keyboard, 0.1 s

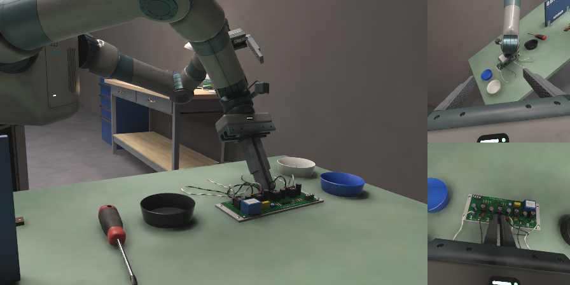R 122 258 737, 31 81 -50, -85 0 -52, 7. L 70 8 1065, 25 47 -85, -94 31 -11, 128. Camera 286, 1 22 98, 100 -4 0

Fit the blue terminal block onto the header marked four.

R> a1 f1 x7
